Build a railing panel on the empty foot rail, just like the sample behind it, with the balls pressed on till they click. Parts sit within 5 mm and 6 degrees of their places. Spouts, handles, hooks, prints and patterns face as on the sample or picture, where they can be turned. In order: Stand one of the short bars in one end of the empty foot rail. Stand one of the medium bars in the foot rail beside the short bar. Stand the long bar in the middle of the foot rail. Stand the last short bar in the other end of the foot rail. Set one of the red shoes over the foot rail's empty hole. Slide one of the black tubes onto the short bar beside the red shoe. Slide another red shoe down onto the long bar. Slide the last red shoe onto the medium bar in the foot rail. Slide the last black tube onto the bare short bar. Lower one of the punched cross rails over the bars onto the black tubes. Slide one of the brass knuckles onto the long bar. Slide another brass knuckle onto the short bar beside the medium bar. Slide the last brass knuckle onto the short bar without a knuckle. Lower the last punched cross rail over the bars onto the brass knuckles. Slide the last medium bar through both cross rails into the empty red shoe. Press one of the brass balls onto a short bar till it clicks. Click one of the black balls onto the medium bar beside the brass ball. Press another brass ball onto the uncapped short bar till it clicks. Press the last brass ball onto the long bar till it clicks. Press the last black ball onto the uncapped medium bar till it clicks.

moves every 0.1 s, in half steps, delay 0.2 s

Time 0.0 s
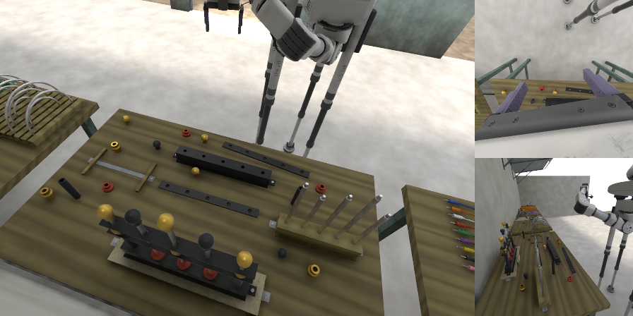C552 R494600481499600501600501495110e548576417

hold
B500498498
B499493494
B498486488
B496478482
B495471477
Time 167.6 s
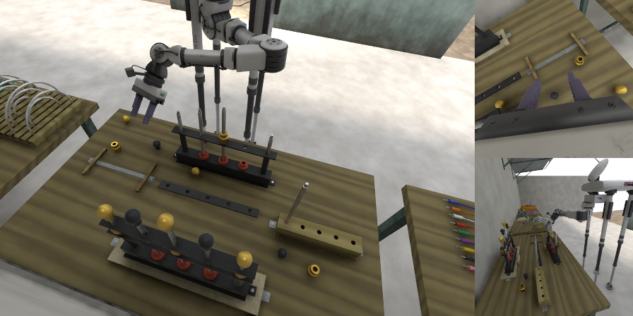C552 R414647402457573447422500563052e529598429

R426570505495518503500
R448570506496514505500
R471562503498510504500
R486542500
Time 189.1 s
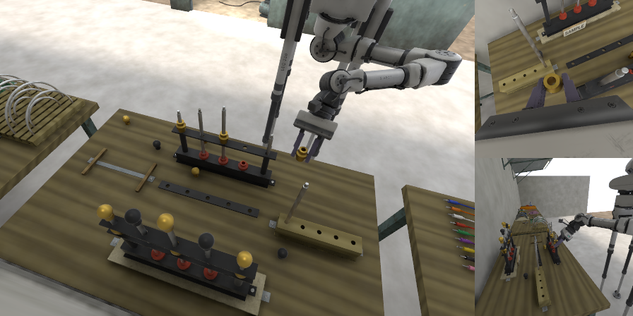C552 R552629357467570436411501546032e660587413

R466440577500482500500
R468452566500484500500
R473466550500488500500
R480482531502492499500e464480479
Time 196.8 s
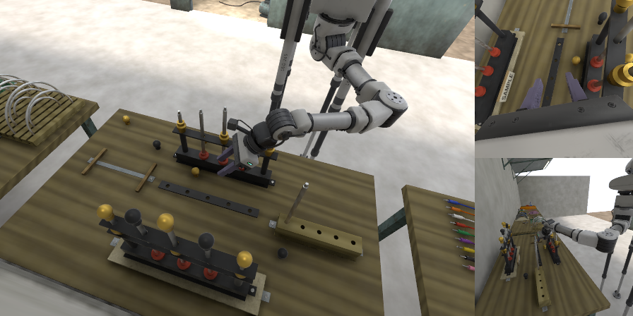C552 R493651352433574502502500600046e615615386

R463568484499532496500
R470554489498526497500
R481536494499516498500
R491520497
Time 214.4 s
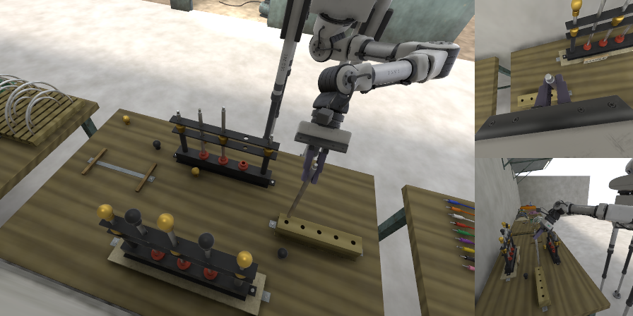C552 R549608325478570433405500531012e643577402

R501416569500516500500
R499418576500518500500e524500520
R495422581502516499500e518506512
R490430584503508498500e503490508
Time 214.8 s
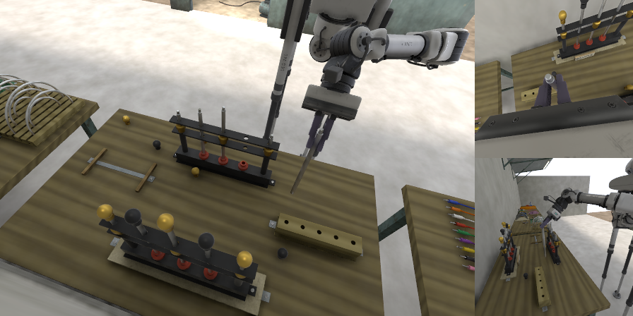C552 R549593338471571435409500541012e648572408

R480434587505500497500e482480495
R469440589508492497500e460482477
R461442585509486496500e443470474
R456442581506482498500e434450482
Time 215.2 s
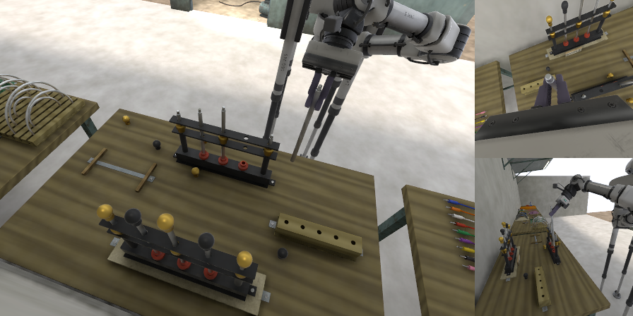C552 R545578358473575439409500541012e645569407

R452444574502480499500e425454479
R450454558496484501500e433462483
R452472540491490504500e447468493
R458500519489496505500
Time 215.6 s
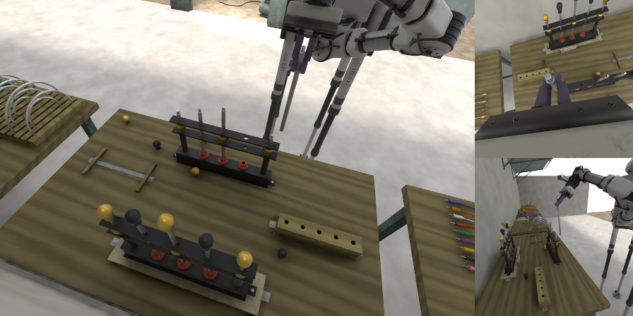C552 R536569371480575437405501530012e631560403

R466524507491502504500
R477528499e488514486
R486520497497502499500e489518484
Re492512488
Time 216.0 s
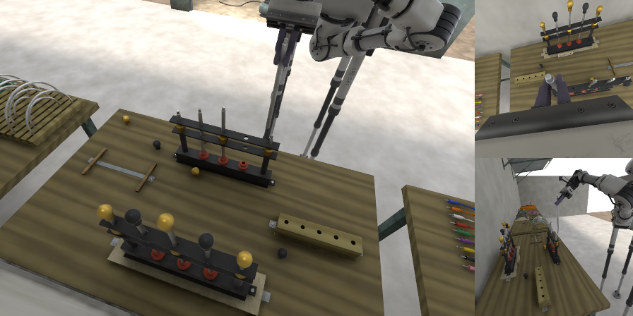C552 R529572374479571432404500530012e626559402

R498502501
hold
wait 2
R493500500
R481502501
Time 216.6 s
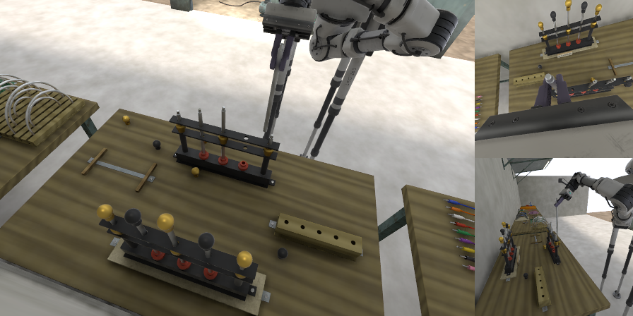C552 R528573373479570432405501530012e625561400

R463506499
R448510499501500502500e449504479
R447514497e442522469
R454520497e450522473
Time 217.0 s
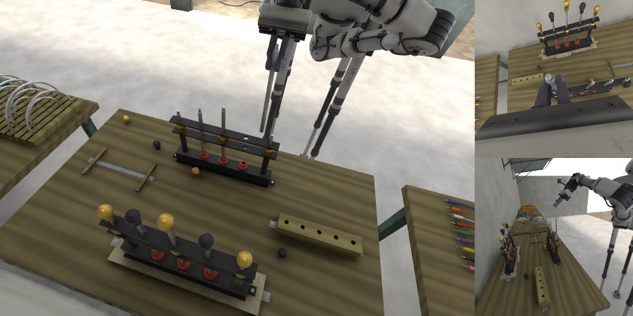C552 R521574373479570432405500530012e619560398

R473522499
R489518502498500501500
R498510504
hold
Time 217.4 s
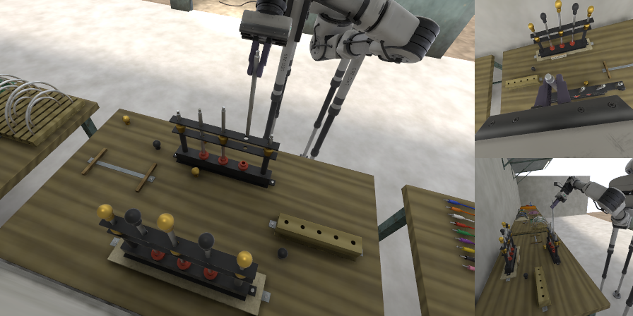C552 R515578373479571432404500530012e612563395

R500500500
hold
hold
R500504500
R500508500
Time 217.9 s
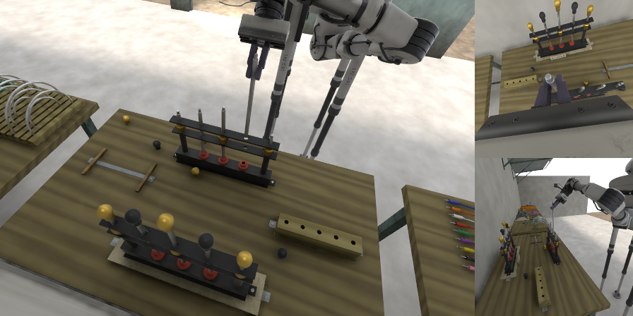C552 R515579373478570432405500530012e612564394

R503510501
R503510501
hold
R500502500
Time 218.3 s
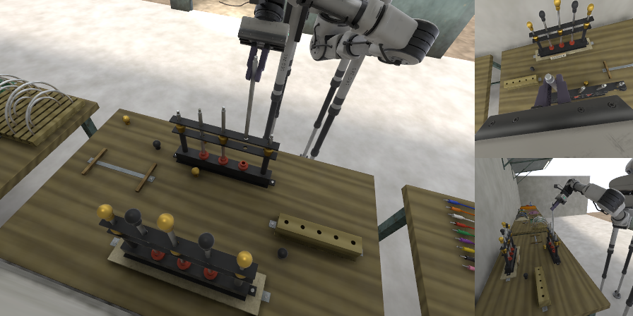C552 R515581373479570432405500530012e613565394

hold
hold
R500510500
R500526500
R500542500
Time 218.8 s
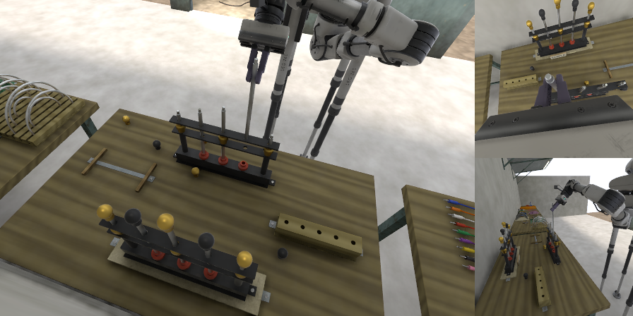C552 R515583373479570432405500530012e613565394

R499550503
R501542502
R501528502
R501512502
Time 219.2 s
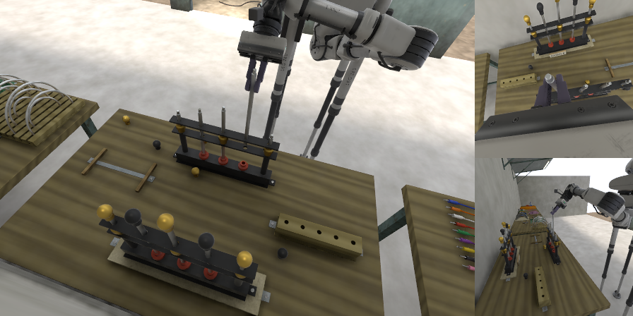C552 R515591373478570432405500530012e614569393

hold
R500498500
hold
R500500500
R500508500
R500520500
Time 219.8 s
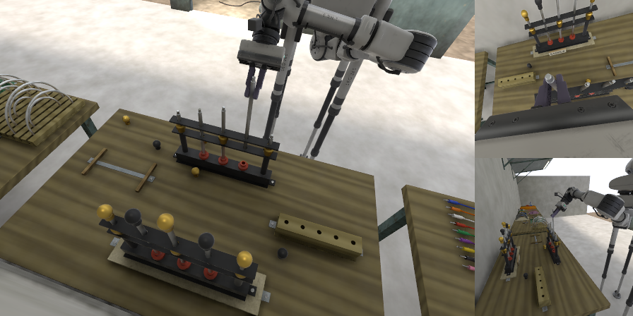C552 R515594373479570432404500530012e614569392

R501536502
R501550502
R501558502
R498558501
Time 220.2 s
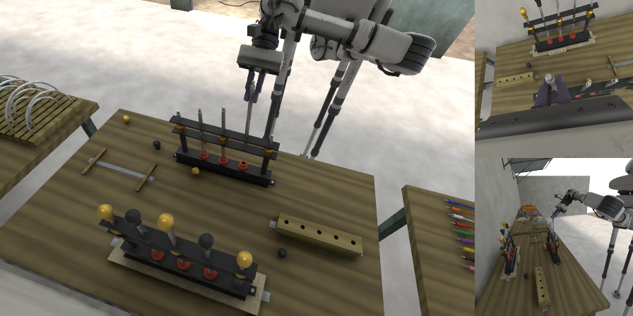C552 R515599373479570432404500530012e615572391

R499552503
R501544502
R501532502
R500522500
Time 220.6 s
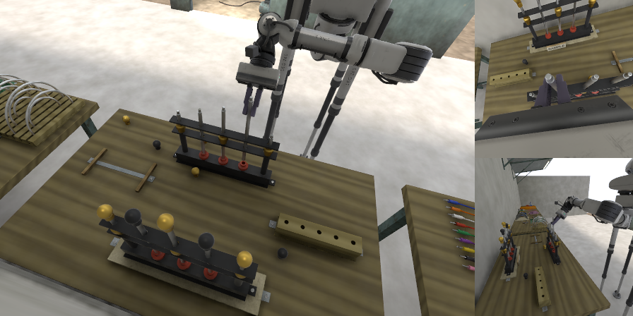C552 R515611373479570432404500530012e615576390

hold
hold
R501498502
hold
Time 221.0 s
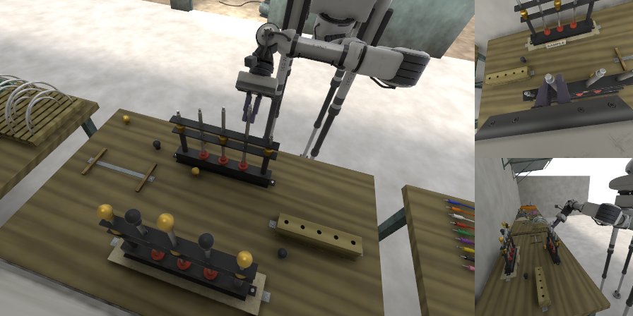C552 R515615373479570432404500529012e615578389

R501500502
R500510500
R500522500
R500526500
R501522502
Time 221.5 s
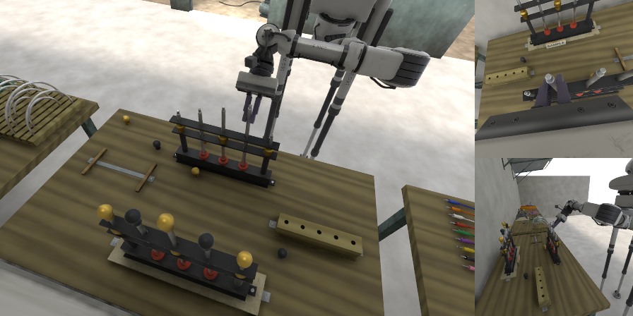C552 R515617373479570432404500529012e615579389

R501512502
hold
hold
hold
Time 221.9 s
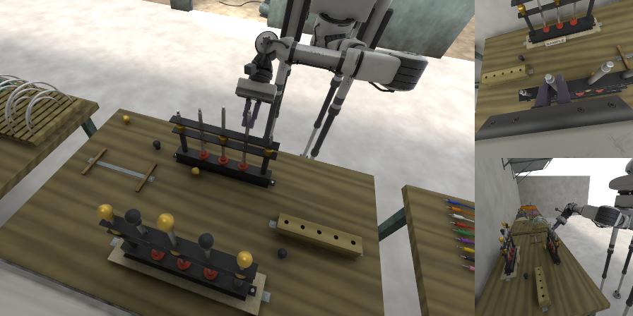C552 R515621373479570432404500529012e615580388

R500510500502500499500
R500522500
R500534500
R501540502
R501534502
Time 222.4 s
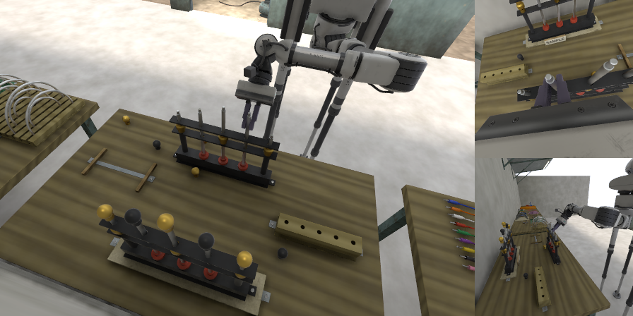C552 R515625372479570432404500529012e614582388

R501522502
R500510500
hold
hold
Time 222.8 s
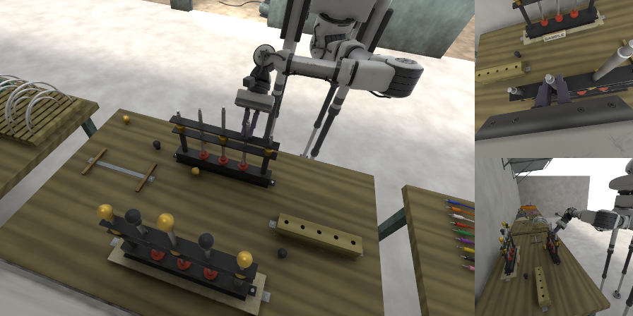C552 R515630373479570432404500529012e614584387

hold
R500502500500500500521
hold
hold
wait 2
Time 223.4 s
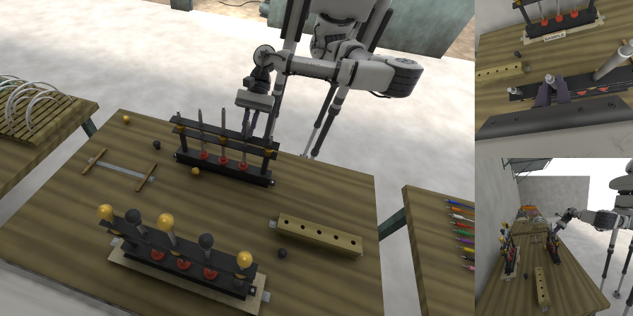C552 R515630373479570432404500529013e614585387

hold
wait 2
R502498511
R507494524500500500518
R513490540
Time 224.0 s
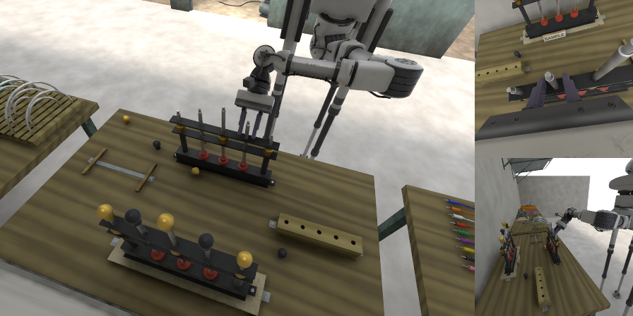C552 R515630373479570432404500529033e614584387

R513490551
R500502553
R481518550500502500500
R459538550500504500500
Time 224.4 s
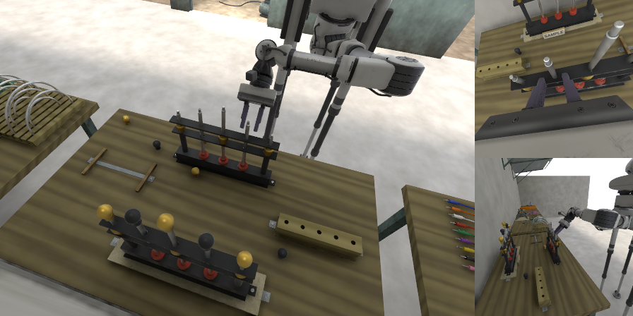C552 R517629383479570432404500529051e612583387

R444552553500504500500
R436560556500504500500
R436560556500504500500
R436558559500504500500e394510505
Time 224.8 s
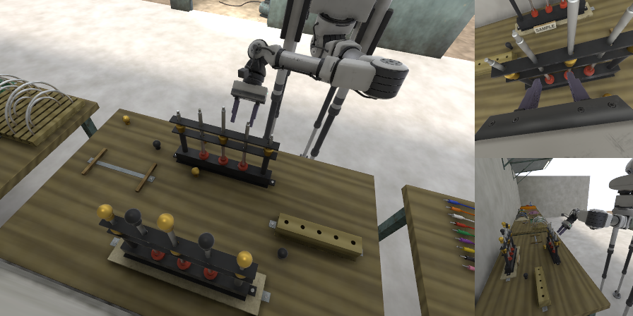C552 R507639394477570432405500532051e595587385

R437556560500504500500e393498513
R436554563500504500500e394504519
R438554565500504500500
R439554563500504500500
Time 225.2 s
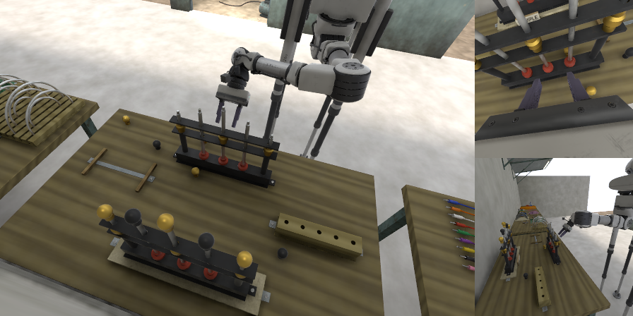C552 R493650406475570433406500534051e573588387

R443550561500506500500e413522528
R453546549e425500532
R464540532e447500525
R479528515
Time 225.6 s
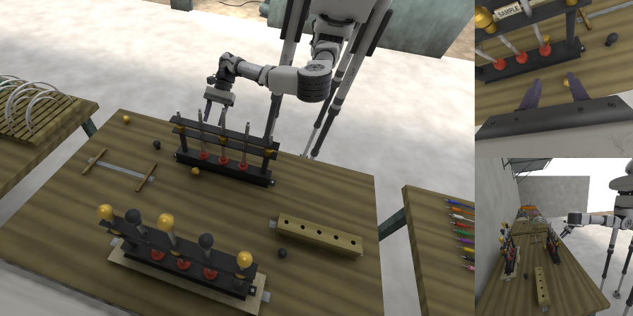C552 R481661419473570433407500537051e554593393

R491516504
hold
R499502498
hold
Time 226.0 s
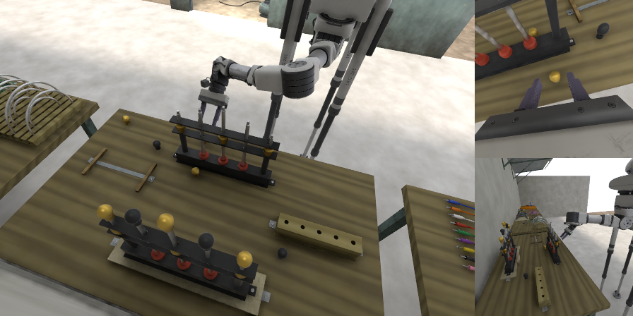C552 R479665420473570433407500537051e550594395

hold
hold
R499506496
R498514489
R493530478500502500500
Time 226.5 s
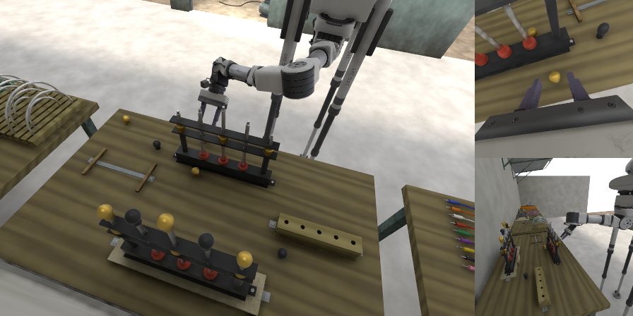C552 R478665420473570434407500537051e550595395

R490544471
R490552471
R492552474
R496542483
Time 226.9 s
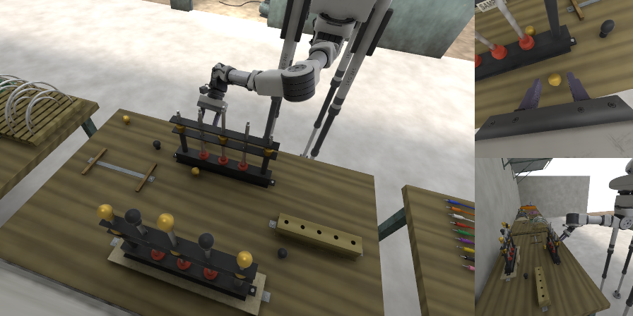C552 R477672415473570434407500538051e551599394

R498526494
R499512498
hold
hold
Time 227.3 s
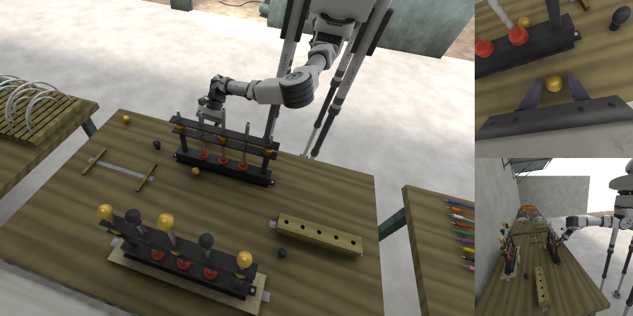C552 R476680412473570434408500538051e551602394

R501500502500500500460
R501500502500500500460
R500500500500500500460
R500500500500500500460
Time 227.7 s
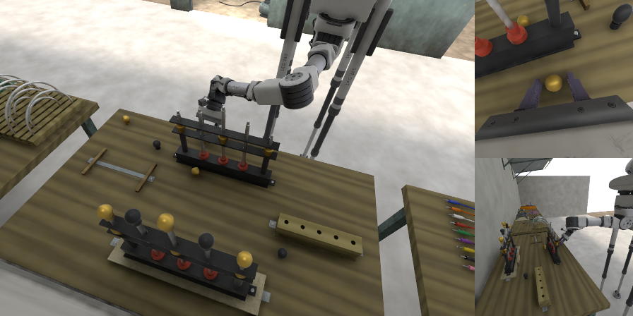C552 R476680413473570434408500538046e551603394

R500500500500500500468
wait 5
R500488500
R502472499
R513452491
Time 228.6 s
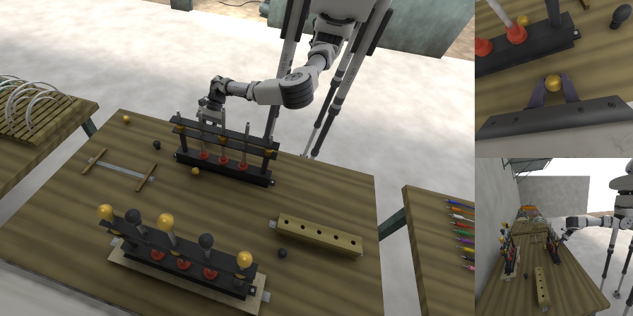C552 R476680413473570434408500538029e551602394

R528440484500498500500e536454485
R548432474e555442482
R561428465500496500500
R569426460
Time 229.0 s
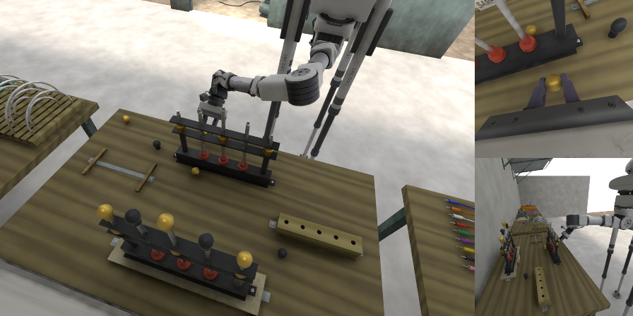C552 R481668409473570434407500538029e558594391

R572428460500496500500
R572428460500496500500
R571428461500496500500
R571426461
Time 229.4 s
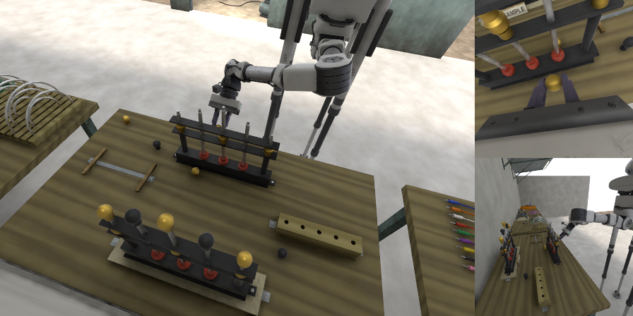C552 R496653401474570433406499535029e578582387

R570426464500496500500e608484499
R569426462e610492505
R569426462500496500500e608482516
R569424462
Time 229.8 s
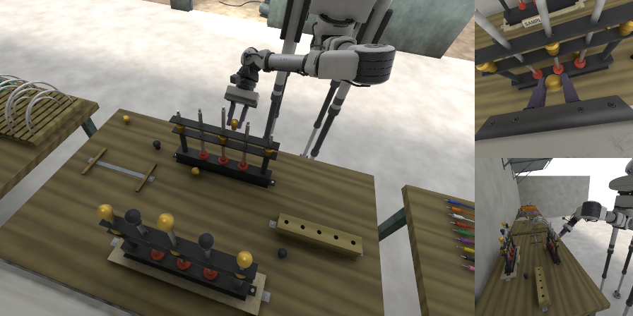C552 R509639395476570433406499534029e601576387

R567422466e604484531
R566424465500496500500e595516522
R566430465e586526523
R555446467
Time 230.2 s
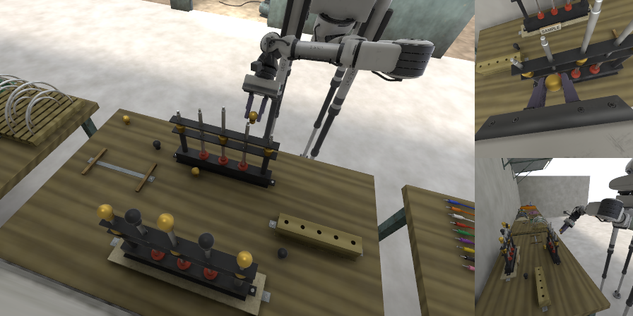C552 R525622386477570433405499532029e623574393

R541462472497498499500
R525482480
R511498488500498500500
R503504493
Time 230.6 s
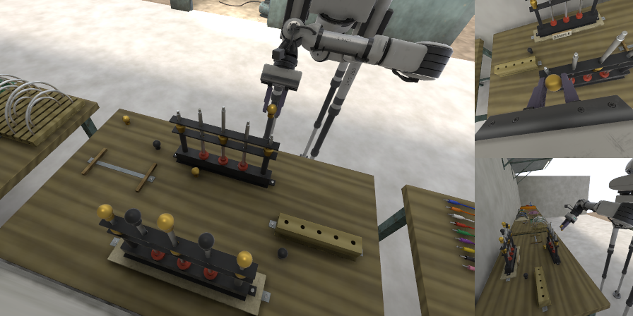C552 R535613380478570432405500530029e635576397

hold
hold
hold
hold
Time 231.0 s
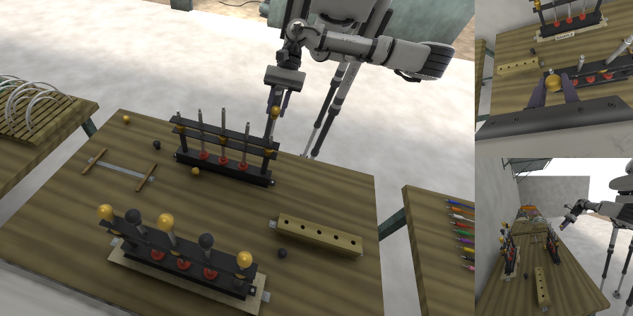C552 R535614379478570432405499530029e635577397

R498502489
R496504473
R494508453
R495512440
R496518452497500499500
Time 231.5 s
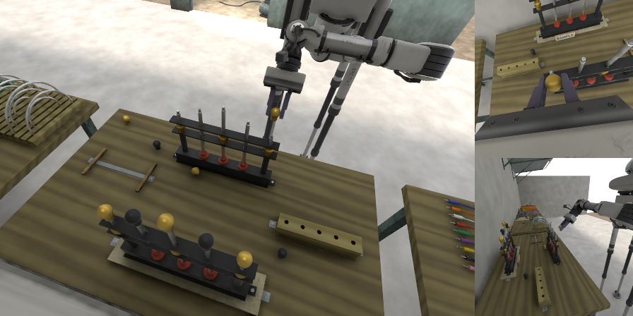C552 R534614376478570432405499530029e636578397

R497522475
R498518494
R499512498
R500510500
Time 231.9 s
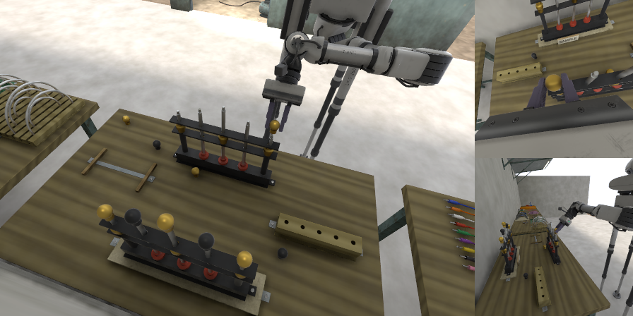C552 R533618367478569431405500530029e636581396

R500508500
R501504502
R501502502
hold
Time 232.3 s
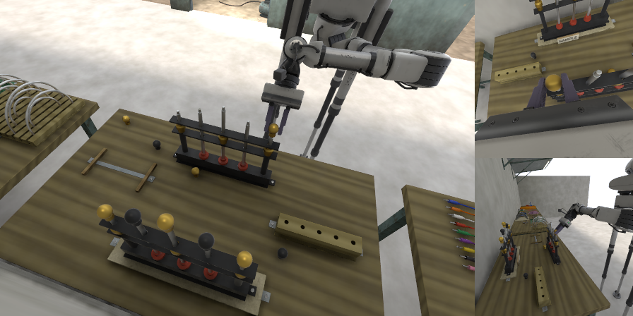C552 R533620367478569431405500530029e636582396

hold
R500504500
R500508500
R500512500
